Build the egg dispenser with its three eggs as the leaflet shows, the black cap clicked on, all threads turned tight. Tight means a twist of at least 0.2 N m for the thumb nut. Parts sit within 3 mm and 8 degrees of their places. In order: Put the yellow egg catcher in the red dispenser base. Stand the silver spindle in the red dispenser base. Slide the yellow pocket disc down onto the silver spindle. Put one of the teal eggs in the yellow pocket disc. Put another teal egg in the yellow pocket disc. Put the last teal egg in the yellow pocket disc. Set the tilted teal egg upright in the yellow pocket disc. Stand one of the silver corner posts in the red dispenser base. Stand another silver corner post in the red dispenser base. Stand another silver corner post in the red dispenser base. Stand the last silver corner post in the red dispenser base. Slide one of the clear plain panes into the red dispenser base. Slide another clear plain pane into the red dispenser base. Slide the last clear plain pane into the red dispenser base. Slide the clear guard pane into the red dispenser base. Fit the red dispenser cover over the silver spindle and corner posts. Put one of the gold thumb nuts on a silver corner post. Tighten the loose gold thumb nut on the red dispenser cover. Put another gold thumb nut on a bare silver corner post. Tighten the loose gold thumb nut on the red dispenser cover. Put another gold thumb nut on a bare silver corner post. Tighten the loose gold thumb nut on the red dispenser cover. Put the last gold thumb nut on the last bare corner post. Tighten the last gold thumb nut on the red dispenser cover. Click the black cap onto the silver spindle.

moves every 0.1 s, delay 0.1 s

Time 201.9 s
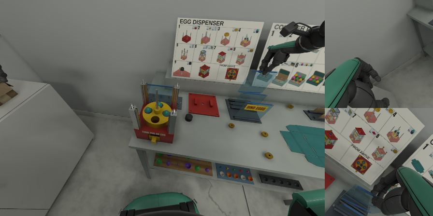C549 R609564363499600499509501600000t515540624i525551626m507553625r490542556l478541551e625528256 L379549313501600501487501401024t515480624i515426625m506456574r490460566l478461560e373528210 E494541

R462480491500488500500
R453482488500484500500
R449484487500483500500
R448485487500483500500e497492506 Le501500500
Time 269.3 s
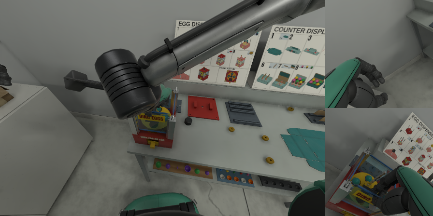C548 R490569305500600506520494598000t515540624i525552626m507553625r490543556l478542551e565492293 L381551314501600500486500401019t515470624i523436625m506436626r490460566l478461560e373526210 E494541

R501515500t503514495i498492497m499494497e494505503
R501507499t501505498i499497499m500498499
Rt500499500i500501500m500501500
Rt500499500m500501500
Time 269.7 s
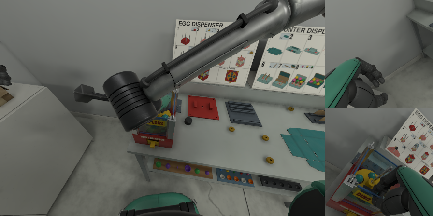C548 R490574305499600506520494598000t515539624i525552626m507554625r490543556l478542551e563494295 L381550314501600500486500401019t515470624i523436625m506436626r490460566l478461560e373526210 E494541

Rt500499500i500502500m500502500
Rt500498500i500502500m500502500
R500500500t500494500i501507500m500505500r500499501l500499501
Rt500491500i499510499m500508500r500500503l501498504
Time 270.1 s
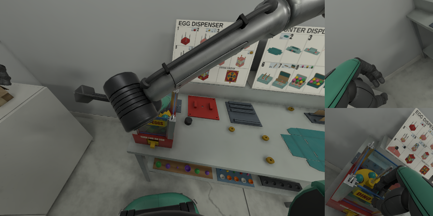C548 R490575305500600506520494598004t515537624i525555626m507556625r490543556l478542551e563494295 L381550314501600500486500401019t515470624i523436625m506436626r490460566l478461560e373526210 E494541

Rt500494500r500499504l500499503
Rr500497504l501498505
Rr500497504l500500503
Rr500498504l500500503
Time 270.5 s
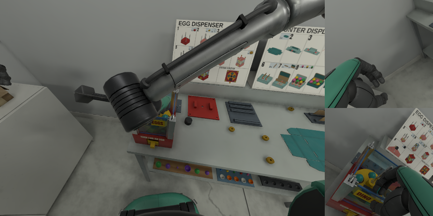C548 R490575305500600506520494598019t515530624i524564625m507564625r490540561l478540556e562494295 L381550314501600500486500401019t515470624i523436625m506436626r490460566l478461560e373526210 E494541

Rr500500502l500500502
Rr500500502
Rr500500502
Rl501500501
Rr500501501
R500498500r500501501
R500492500l500499501
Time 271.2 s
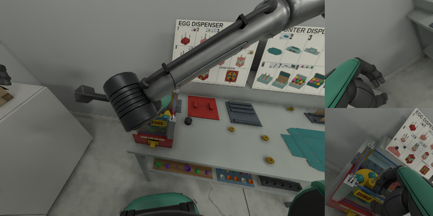C548 R490575305500600506520494598019t515530624i524564625m507564625r490539565l479540559e562494295 L381550314501600500486500401019t515470624i523436625m506436626r490460566l478461560e373526210 E494541

R500483500
R500473500
R500465500
R500463500
